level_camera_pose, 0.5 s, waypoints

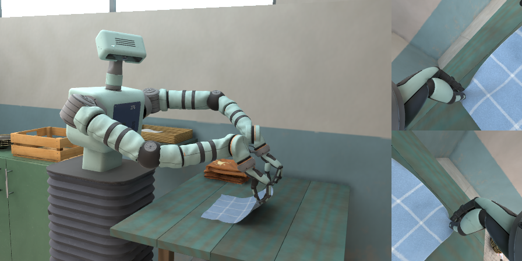R 228 427 1182, -5 100 1, 92 5 -38, 0, tips 13 36 103, 18 47 104, 3 45 104. L 313 427 1385, -4 100 0, -93 -4 38, 0, tips 13 -32 105, 19 -42 105, 4 -42 105. Base. Camera 1324, 0 16 99, 100 -3 0
R557607545495600501592505462000t500500500i500500500m500500500 L578607596496600500407496538000t500500500i500500500m500500500 B500500500

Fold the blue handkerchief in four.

R558605546496600501593504463000t500503499i500498500 L579605597496600500407497537000t501489496i499507497m500503499
